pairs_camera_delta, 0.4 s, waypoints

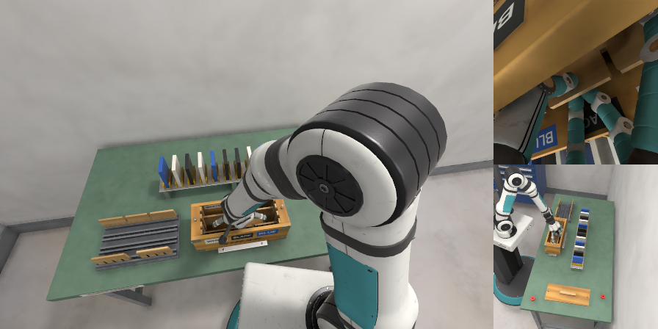R -30 177 806, -2 27 96, -14 -96 26, 8, tips 0 -10 147, 90 -29 145, 7 11 149, -7 11 148, -90 -29 145. Base. Camera 826, 0 -62 -79

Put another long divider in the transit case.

position x=+0 y=-1 z=+0 rotation rx=+0.4 ry=-0.1 rz=+0.1 grip=+7 thumb thumb_x=+0 thumb_y=-3 thumb_z=-1 index index_x=+0 index_y=+0 index_z=+0 middle middle_x=+3 middle_y=+3 middle_z=-1 ring ring_x=-2 ring_y=+3 ring_z=-1 little little_x=+0 little_y=+0 little_z=+0 | base forward=+0 left=+0 turn_left=+0.0
